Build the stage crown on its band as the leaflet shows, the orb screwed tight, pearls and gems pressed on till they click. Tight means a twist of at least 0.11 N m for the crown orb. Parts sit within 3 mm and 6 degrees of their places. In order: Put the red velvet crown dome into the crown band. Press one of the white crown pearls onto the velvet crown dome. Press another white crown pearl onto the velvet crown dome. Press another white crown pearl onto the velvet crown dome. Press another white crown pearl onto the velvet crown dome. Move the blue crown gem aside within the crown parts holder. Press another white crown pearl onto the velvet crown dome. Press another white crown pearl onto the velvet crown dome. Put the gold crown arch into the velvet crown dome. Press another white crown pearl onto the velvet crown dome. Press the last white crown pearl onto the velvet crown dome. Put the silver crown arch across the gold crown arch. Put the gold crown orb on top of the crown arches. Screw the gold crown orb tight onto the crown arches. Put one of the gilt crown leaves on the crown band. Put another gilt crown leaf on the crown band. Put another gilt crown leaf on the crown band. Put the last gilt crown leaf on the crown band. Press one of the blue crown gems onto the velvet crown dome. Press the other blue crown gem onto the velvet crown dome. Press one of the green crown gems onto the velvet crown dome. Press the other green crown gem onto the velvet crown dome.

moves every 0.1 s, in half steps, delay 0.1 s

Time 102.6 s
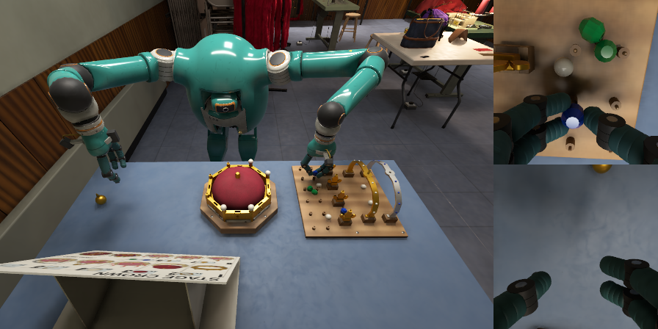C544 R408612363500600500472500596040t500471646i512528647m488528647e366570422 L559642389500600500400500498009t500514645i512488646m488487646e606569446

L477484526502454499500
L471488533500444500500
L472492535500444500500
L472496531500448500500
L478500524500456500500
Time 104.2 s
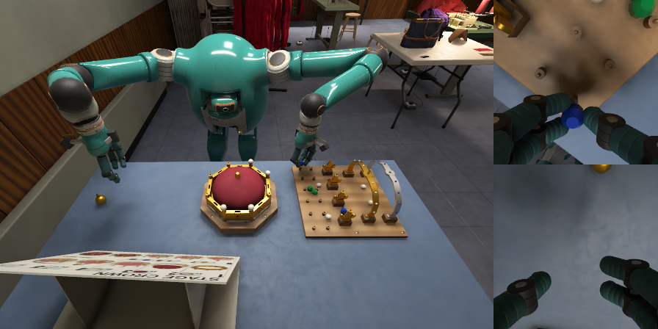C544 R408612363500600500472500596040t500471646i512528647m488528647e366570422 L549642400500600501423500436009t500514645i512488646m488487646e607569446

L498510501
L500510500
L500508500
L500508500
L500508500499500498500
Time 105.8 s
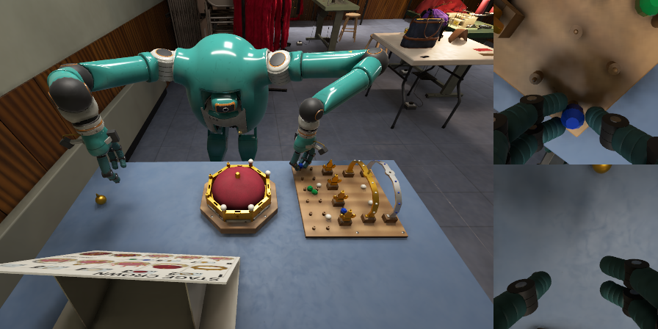C544 R408612363500600500472500596040t500471646i512528647m488528647e366570422 L549645400501600500423501436016t500517645i512485646m488484647e607570445

L500496500t500501500i500497500m500498500
L500484500t500501500
L501470497500496500500t500502500
L507468490501482502500
L513476481503468501500
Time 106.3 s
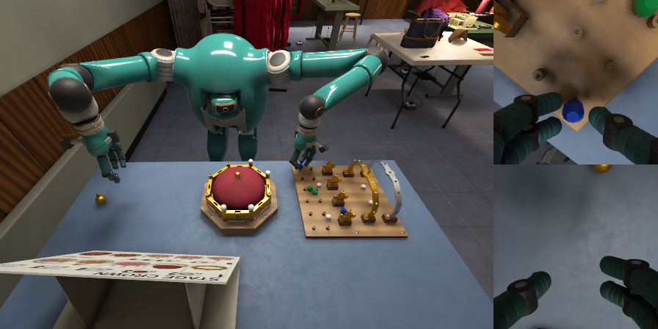C544 R408612363500600500472500596040t500471646i512528647m488528647e366570422 L549642400500600500424501435021t500520645i512481646m488481647e607569446

L519484469504452500500e497496493
L522488463504438500500e494500487
L525490460505430497500e496502486
L527494459505428497500
L526494457505428497500
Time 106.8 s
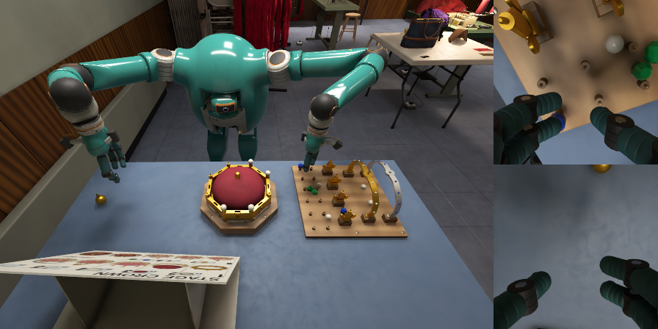C544 R408612363500600500472500596040t500471646i512528647m488528647e366570422 L555637392499600504463504407023t500521645i512481646m488481647e606568444

L526496457505428496500
L525498460506432495500
L521500466505440496500
L517504474503454496500
L513508481503466496500
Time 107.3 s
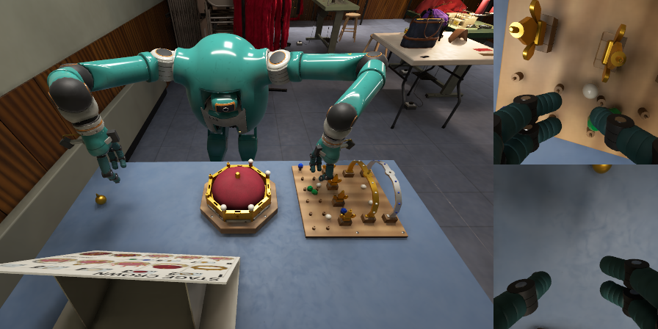C544 R408612362500600500472500596040t500471646i512528647m488528647e366570422 L561637381498600509526509404023t500521645i512481646m488481647e603571439

L508512489503478496500
L505512496501488497500
L502508499
hold
hold
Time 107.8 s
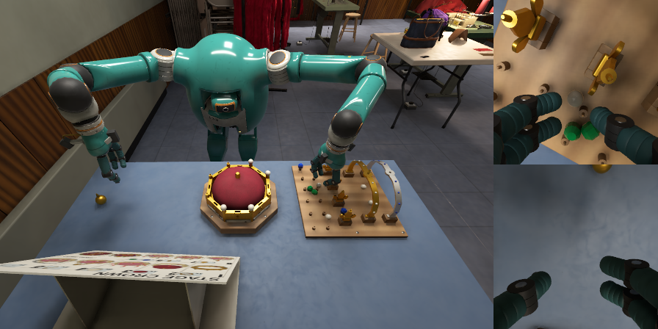C544 R408612363500600500472500596040t500471646i512528647m488528647e366570422 L563639378498599510544510411023t500521645i512481646m488481647e603573437

hold
L500512500
L500524500500502500500
L500530500
L500530500500502500500
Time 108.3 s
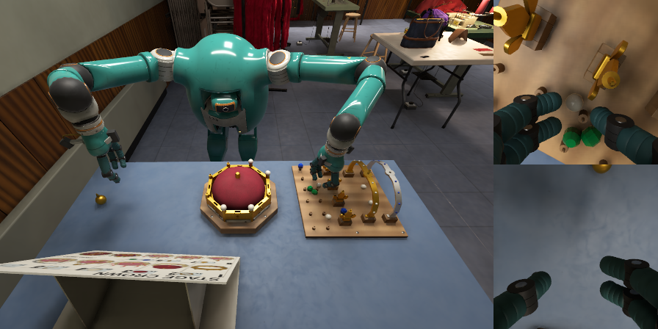C544 R408612363500600500472500596040t500471646i512528647m488528647e366570422 L563642378498599510543510410023t500521645i512481646m488481647e603574436

Re500498500 L499526503e498500496
L499518503
L500508500
hold
hold
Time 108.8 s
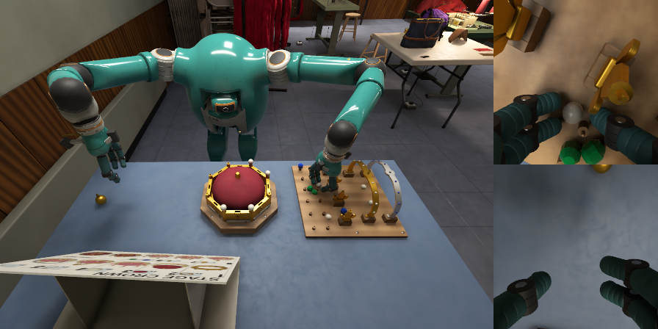C544 R408612363500600500472500596040t500471646i512528647m488528647e366570422 L563647379498599510542510410022t500520645i512481646m488481647e602574436

Lt500497501i500504500m500504500
Lt500496501i500505500m500505500
Lm500505500
Lt500495500i500505500m500505500
Lt500494500i500505500m500505500
Lt500494500i500505500m500505500
Lt500497500i500505500m500506500
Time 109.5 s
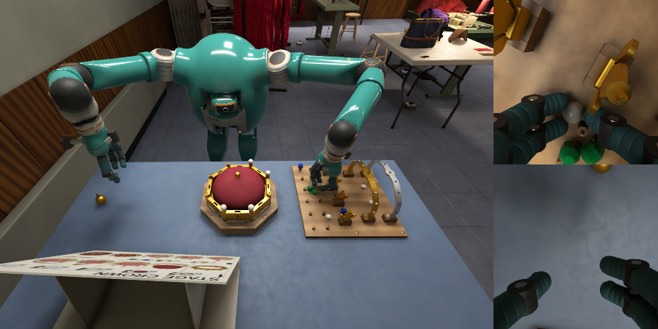C544 R408612363500600500472500596040t500471646i512528647m488528647e366570422 L563647379498599510542510410011t500515646i512487647m488487647e602574436

Lt500497498i500502499m500503499
Lt500493496i500504497m500505497
Lt500488495i500507497m500507496
Lt500488495i500507497m500508496
hold
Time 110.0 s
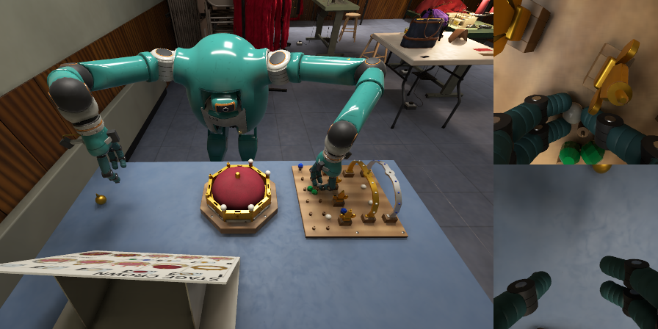C544 R408612363500600500472500596040t500471646i512528647m488528647e366570422 L563647379498599510542510410006t500512645i512489646m488489646e602575436

Lt500490496i500508497
hold
hold
L499484498
L498466496500502500500
L495456494500506500500
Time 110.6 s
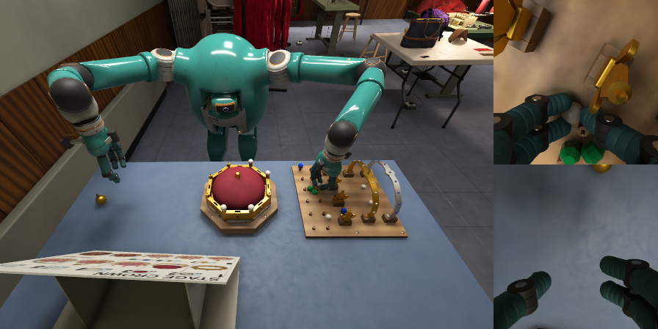C544 R408612363500600500472500596040t500471646i512528647m488528647e366570422 L563646379498599510542510410006t500512645i512489646m488489646e602574436

L487456491500514500500
L470460483498530501500
L451464476498544501500
L438468472498556501500
L432470468498564501500
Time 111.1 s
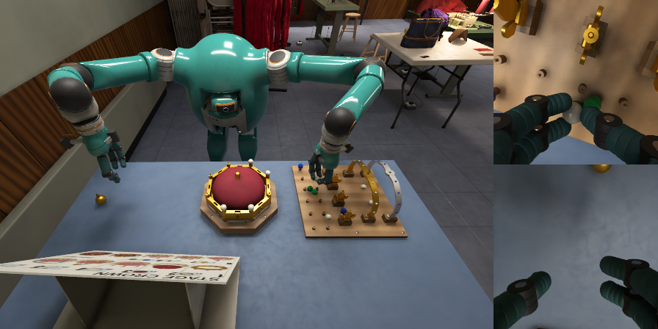C544 R408612363500600500472500596040t500471646i512528647m488528647e366570422 L557635375500600509522509403006t500512645i512489646m488489646e599573431

L429470467497568499500
L428472469497568499500
L427472468498568501500e448492449
L427472468500568500500e444492451
L428472469499568498500
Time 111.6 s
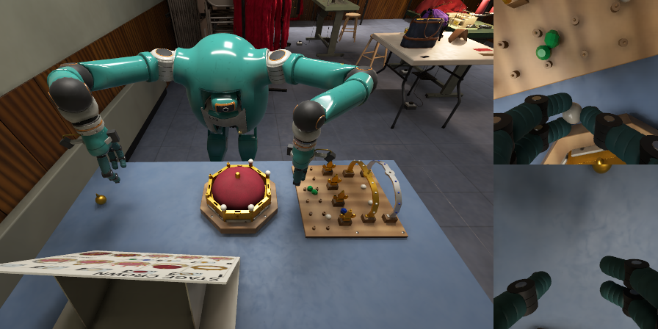C544 R408612363500600500472500596040t500471646i512528647m488528647e366570422 L538627366505600506460507408006t500512645i512489646m488489646e587574417

L429474471501566497500
L436478472501558497500
L447486476501550497500
L460496481502540499500
L470502488500528500500
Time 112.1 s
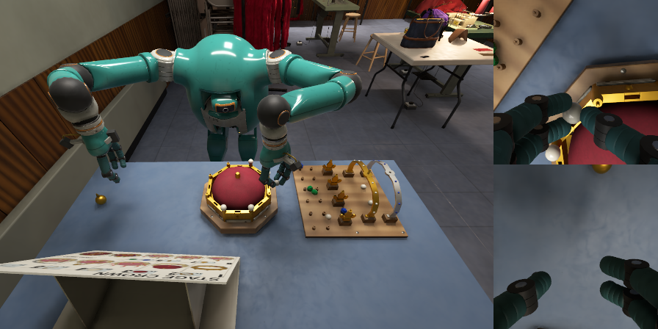C544 R407612363500600500472500596040t500471646i512528647m488528647e366570422 L520620359510599502417510445006t500512645i512489646m488489646e571573406

L483510492500516500500
L494514496
L497512499500502500500
L500504500
hold
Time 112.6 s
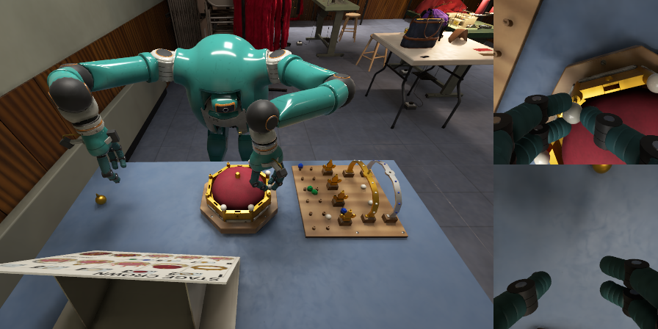C544 R408612363500600500472500596040t500471646i512528647m488528647e366570422 L516623357511599501410510458006t500512645i512489646m488489646e567574404

hold
hold
L500504500
L500510500
L501512502
L503512501
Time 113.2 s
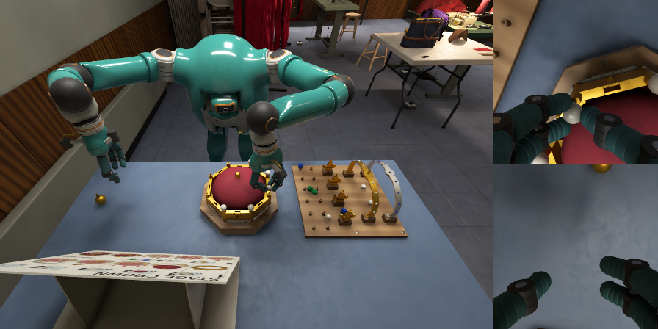C544 R408612363500600500472500596040t500471646i512528647m488528647e366570422 L516624357511599501410510458006t500512645i512489646m488489646e567575404

L502510499
L500510500
L500510500
L500508500
L500506500
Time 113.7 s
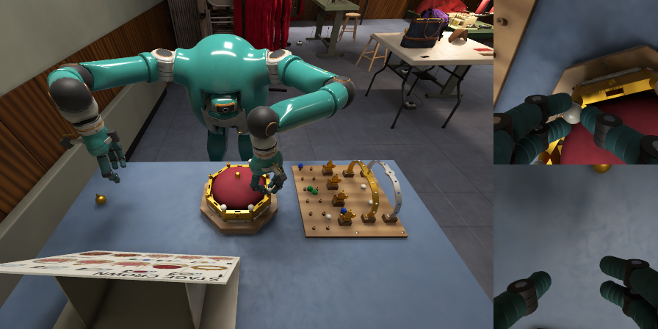C544 R408612363500600500472500596040t500471646i512528647m488528647e366570422 L516627357511599501410510458006t500512645i512489646m488489646e567576404

L500506500
L500508500
L500508500
hold
L500504500
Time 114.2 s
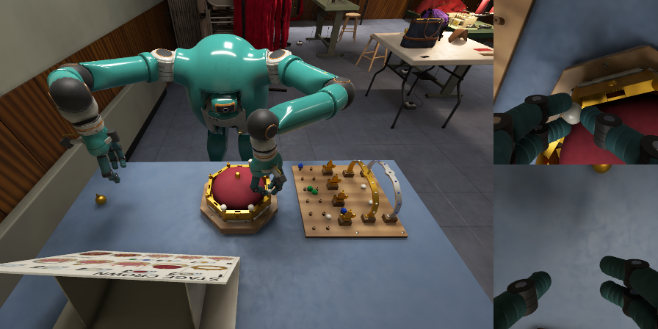C544 R408612363500600500472500596040t500471646i512528647m488528647e366570422 L516628357511599501410510458006t500512645i512489646m488489646e567577404

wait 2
Lt500493497i500505498m500506498
Lt500498499i500502499m500502499
Lt500501500i500499500m500499500
Lt500502500i500498500m500498500
Lt500503500i500496500m500497500
Lt500505500i500495500m500495500
Lt500507500i500493500m500493500
Lt500505500i500496500
Lm500497500
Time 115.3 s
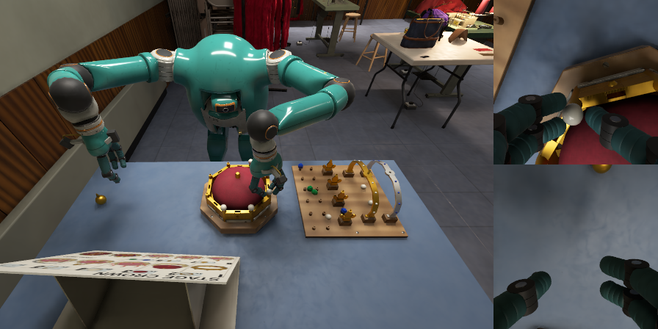C544 R408612363500600500472500596040t500471646i512528647m488528647e366570422 L516629357511599501410510458017t500518645i512483646m488484646e567577404

hold
L502496499
L502482499
L506470499
L521476497498498501500
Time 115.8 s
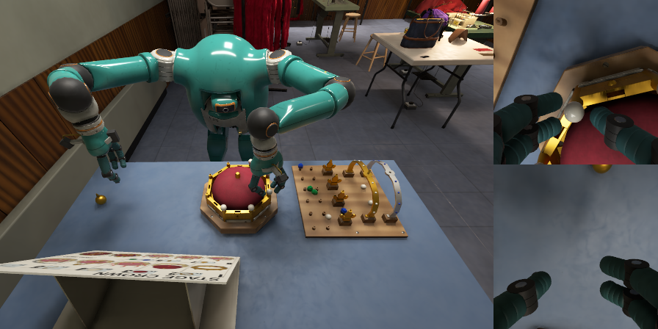C544 R408612362500600500472500596040t500471646i512528647m488528647e366570422 L516626357511599501410510458022t500521645i512481646m488481646e568576404

L541492494498496501500
L569508487496494500500
L592518484494492501500
L609528482492492502500
L612534481493492503500
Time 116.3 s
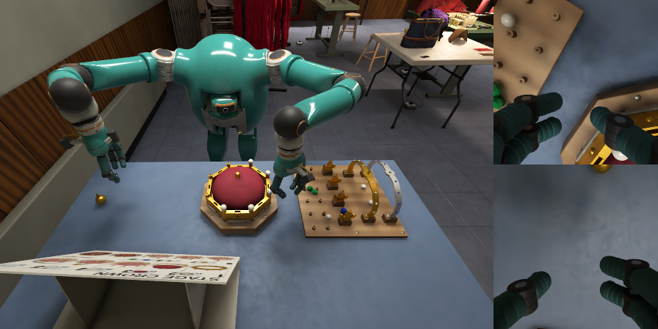C544 R408612363500600500472500596040t500471646i512528647m488528647e366570422 L533627353510599498412508453022t500521645i512481646m488481646e576575409

L607536483495492503500e549504539
L593534485494492501500
L574532488494494501500
L555530490496496500500
L532524494
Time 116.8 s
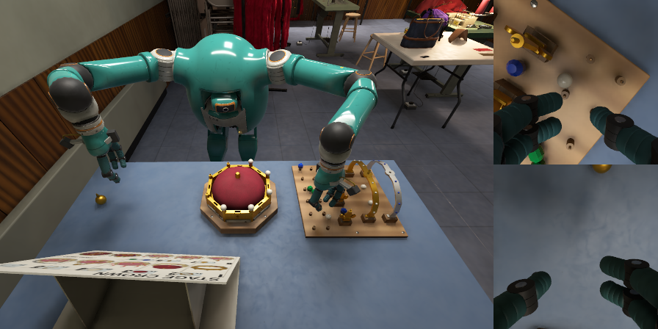C544 R408612363500600500472500596040t500471646i512528647m488528647e366570422 L558636349508599493415503447022t500521645i512481646m488481646e589577419

L516518497498498501500
hold
L502502499
hold
hold
L499512498501500497500
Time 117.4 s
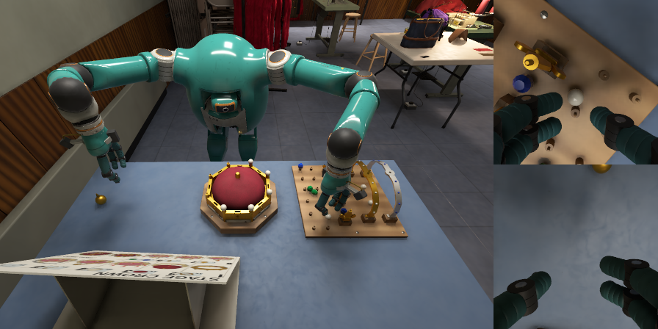C544 R408612363500600500472500596040t500471646i512528647m488528647e366570422 L562639348508599492416502446022t500521645i512481646m488481646e591579420

L501524497
L501532497
L504532498
L504526498
L502518499
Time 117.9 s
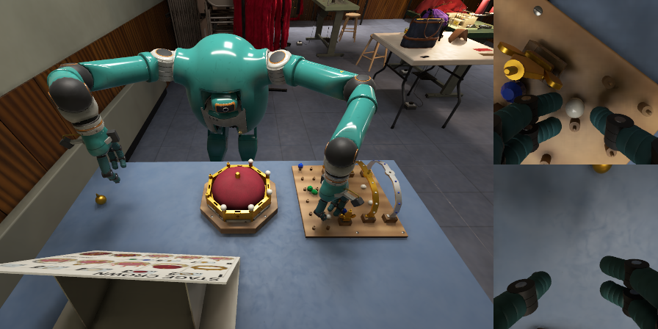C544 R408612363500600500472500596040t500471646i512528647m488528647e366570422 L562646348509599492416504446022t500521645i512481646m488481646e590581419

hold
L500504500
L500502500t500496500i500503500m500504500
Li500504500
Lt500496500m500505500
Lt500495500i500504500m500505500
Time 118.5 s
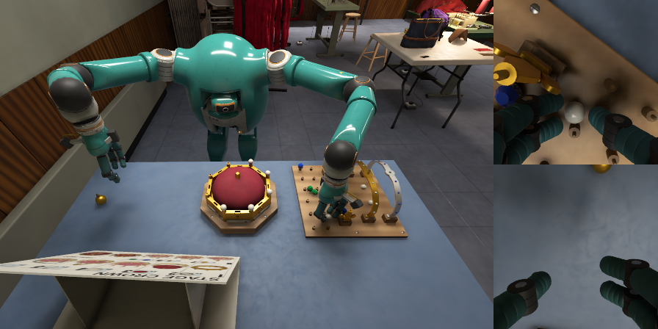C544 R407612363500600500472500596040t500471646i512528647m488528647e366570422 L562647347509599492416503446018t500518645i512483646m488483646e590582419

Li500504500m500505500
Lt500496500i500504500m500505500
Lt500495500i500504500m500505500
Lt500499500i500501500m500501500
Lt500496498i500503499m500503499
Lt500492496i500506497m500506497
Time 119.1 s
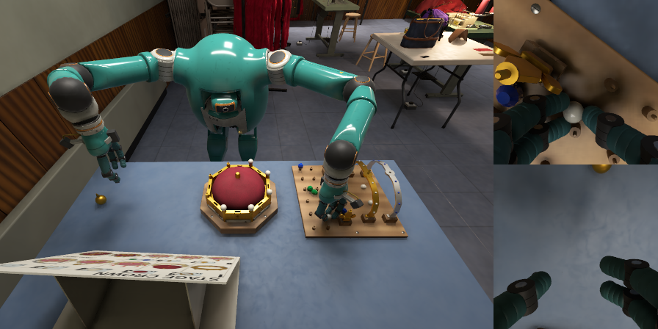C544 R408612363500600500472500596040t500471646i512528647m488528647e366570422 L562647347509599492416503446009t500514646i512487647m488489647e590582419

Lt500489495i500508496m500508496
Lt500490496
Li500508497
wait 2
L497482499
L495462503
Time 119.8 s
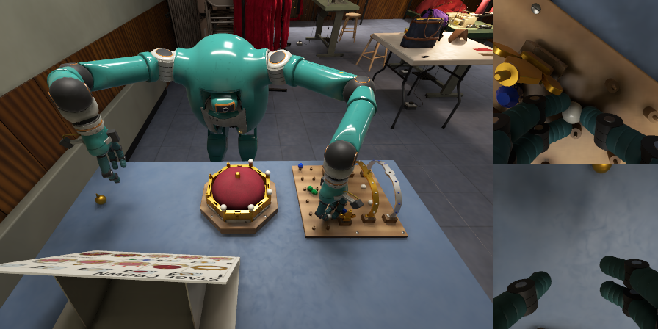C544 R408612363500600500472500596040t500471646i512528647m488528647e366570422 L563648347509599492416504446006t500512645i512487646m488490646e590582419

L490440507
L484428512t500493497m500505498
L467426520t500494498i500506498m500504499
L447434529
L429448538
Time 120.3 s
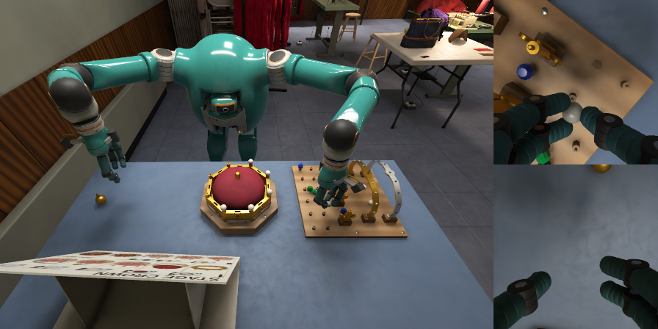C544 R408612363500600500472500596040t500471646i512528647m488528647e366570422 L558632350509599492416503446006t500512645i512487646m488490646e590576420

L417462543e487476491
L404476549e478486482
L395484554e474492477
L393490554500500500500e463498469
L392492557m500503499e457500465
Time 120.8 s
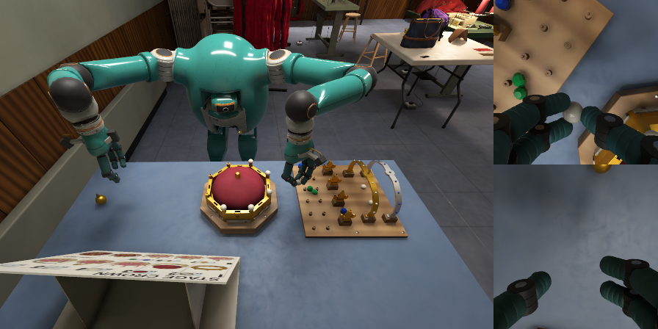C544 R408612363500600500472500596040t500471646i512528647m488528647e366570422 L534622363509599492416503446006t500512645i512487646m488490646e586572416

L391490555e449500462
L391492555e439494460
L391490555e430492460
L394494556
L402496550
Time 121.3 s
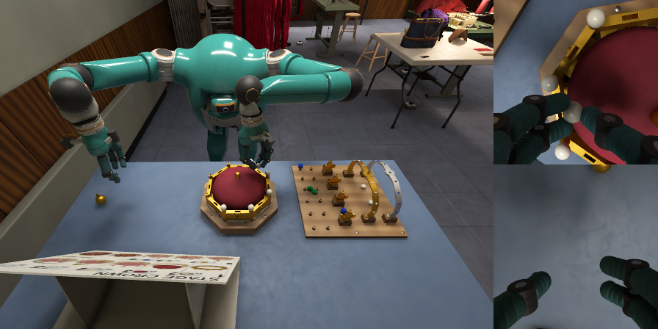C544 R408612363500600500472500596040t500471646i512528647m488528647e366570422 L505620379510599492416504446006t500512645i512487646m488490646e570571406

L413500545e428486474
L432506534e444478484
L452510525e463484491
L474514515
L487516506
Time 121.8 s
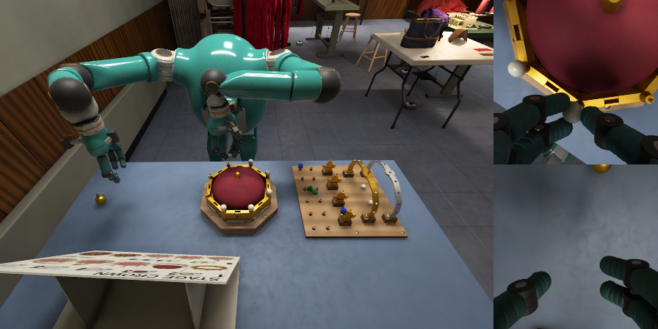C544 R407612363500600500472500596040t500471646i512528647m488528647e366570422 L484621390510599492416504446006t500512645i512487646m488490646e553568400

L496512502
hold
hold
hold
L500506500
L500510500
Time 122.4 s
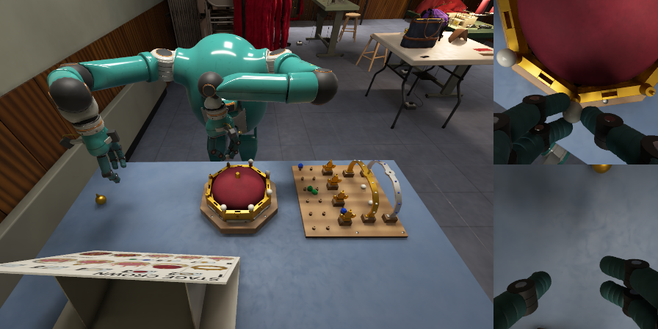C544 R408612363500600500472500596040t500471646i512528647m488528647e366570422 L482623391509599492416504446006t500512645i512487646m488490646e552569399

L498512501
L498512501
L499512503
L501510502
L500510500
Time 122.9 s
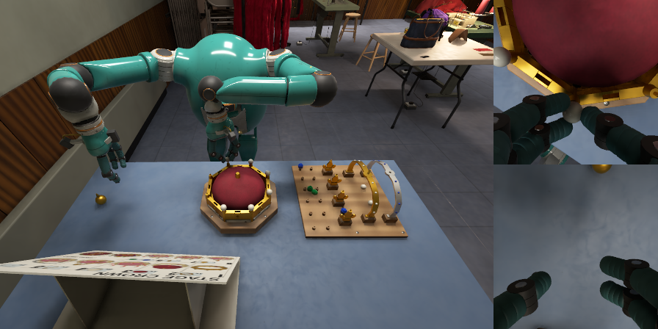C544 R408612363500600500472500596040t500471646i512528647m488528647e366570422 L482626391509599492416504446006t500512645i512487646m488490646e552570399

L500508500
L500508500
L500508500
L500508500
L500506500
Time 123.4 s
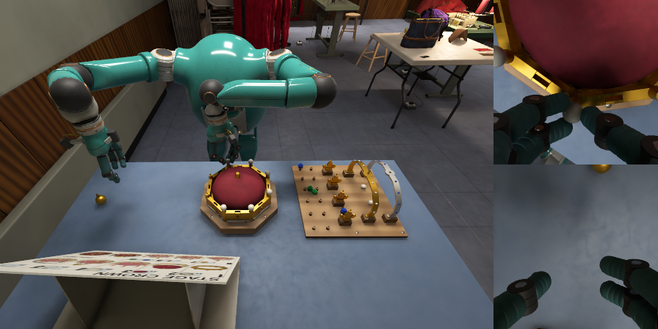C544 R408612363500600500472500596040t500471646i512528647m488528647e366570422 L482628391509599492416504446006t500512645i512487646m488490646e552572399

L500506500
L500500500t500492496i500508497m500505498
hold
Li500509497
hold
Lt500492497
hold
Rt500503500i500497500m500497500 Lt500493498i500507498m500504499
Rt500505499i500496499m500496499 Lt500497499i500503499m500502500
Rt500502500i500498500m500498500 Lt500501500i500499500m500499500
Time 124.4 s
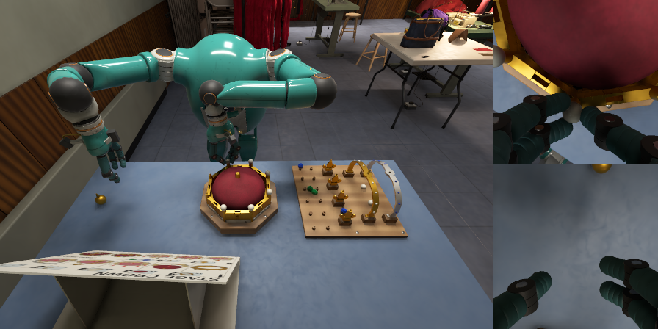C544 R408612363500600500472500596038t500472646i512527647m488527647e366570422 L482628391509599492416504446006t500512645i512487646m488490646e552572399

Rt500501500i500499500m500499500 Lt500502500i500498500m500498500
Lt500503500i500497500m500497500
Lt500504500i500496500m500496500
Lt500505500i500495500m500492500
Lm500491500
Lt500503500i500498500m500495500
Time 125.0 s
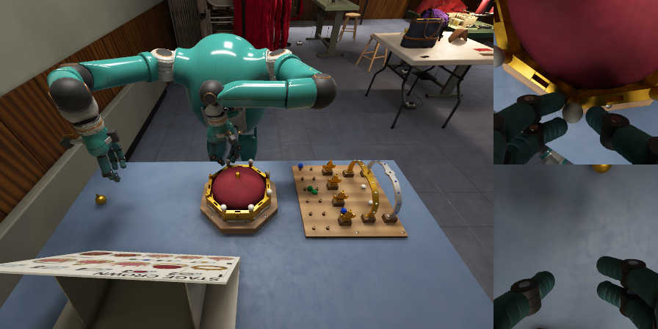C544 R408612363500600500472500596034t500474646i512525647m488525647e366570422 L482628391509599492416504446017t500518645i512482647m488485646e552572399

hold
hold
L500488500t500501500
L502472499
R507492501500504500500 L517464499500502500500
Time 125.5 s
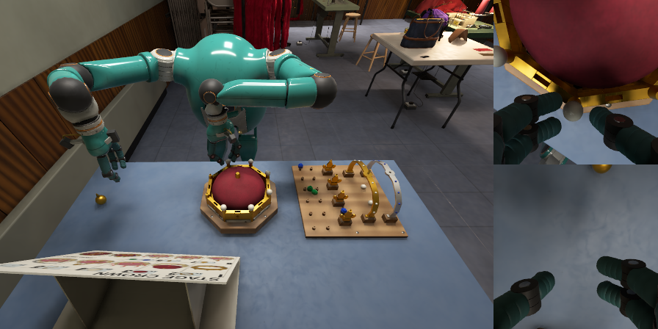C544 R408612363500600500472500596034t500474646i512525647m488525647e366570422 L482627391509599492416504446022t500520645i512481647m488481646e552571399

R516484501500510500500 L538468500500506500500
R539480504500524500500 L566472500503512501500
R561480507500538500500 L589476501505518502500
R584484509500550500500 L606478501505520502500
R602488510498562501500 L615480499505522502500
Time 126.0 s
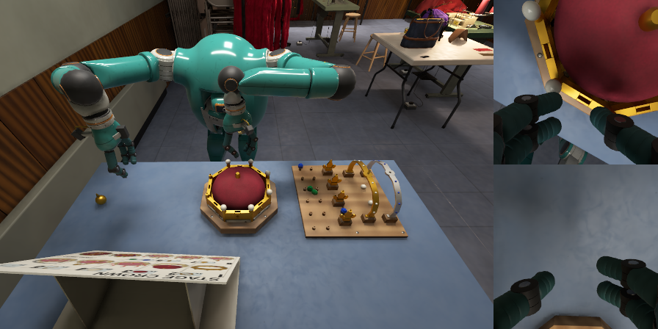C544 R418608364500600500494500600034t500474646i512525647m488525647e370568419 L498619391507599493411503455023t500520645i512481647m488481646e565568404

R612490512498570501500e563482469 L617482500505522502500
R614492513500572500500 L619482500505522502500
R614492513500572500500 L619480500504522503500e586486590
R614492513499574498500 L617480500505522502500e575480593
R614492513499574498500 L617482500505522502500
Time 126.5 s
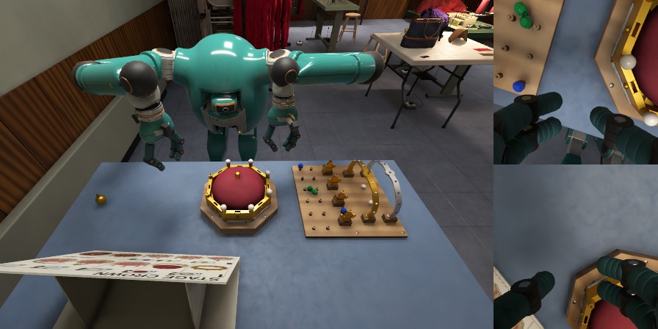C544 R448605367499600500556500583034t500474646i512525647m488525647e388565411 L531613391503600496403502474023t500520645i512481647m488481646e593566425

R616494512499574498500 L615482501504522503500
R616492512500574500500 L606486501504522503500
R613492511500572500500e599482495 L595490500504520503500
R604496511498566501500e594482502 L575498500503514501500
R591500510497560499500e584490505 L557504500500510500500
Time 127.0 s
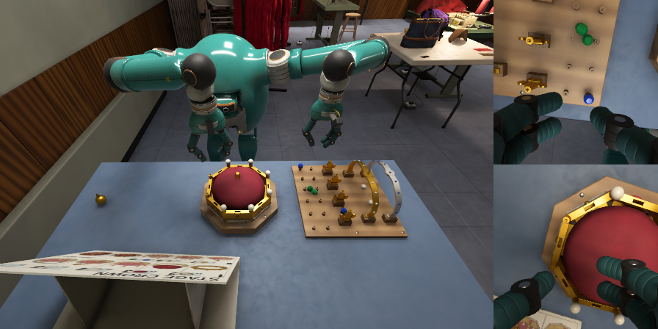C544 R479603370500600500596500529034t500474646i512525647m488525647e414561406 L559610391500600499400500493022t500520645i512481647m488481646e605562447

R572506508499548498500e567500506 L535508499500508500500
R556510507499536498500e550500508 L518510500
R535510504500522500500e533502504 L506508499
R518512500500512500500
R507512501
